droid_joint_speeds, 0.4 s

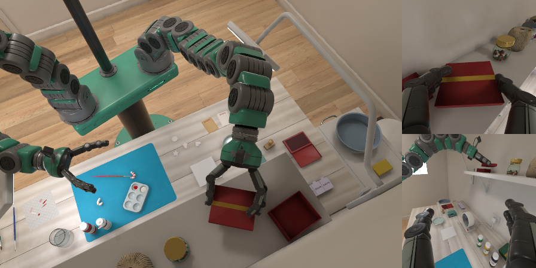R joints 41 3 23 34 50 18 -49, 532 -243 1171, 68 73 -7, 74 -67 13, 126, tips 0 -75 146, 12 74 147, -12 74 147. L joints 21 23 -13 -7 46 26 59, 884 -26 1288, 58 -68 -44, -79 -61 -9, 87, tips 0 56 146, 12 -39 147, -12 -56 146. Camera 972 -145 1938, -38 24 -89, 61 79 -5

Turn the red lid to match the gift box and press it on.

[0.00, 0.00, 0.00, 0.00, 0.00, 0.00, 0.00, 0.00, 0.000, 0.000, 0.000, 0.000, 0.000, 0.000, 0.000, 0.000, 0.000, 0.25, -0.16, -0.17, 0.19, -0.27, -0.22, 0.37, 0.43, 0.000, 0.000, 0.000, 0.000, 0.000, 0.000, 0.000, 0.000, 0.000]
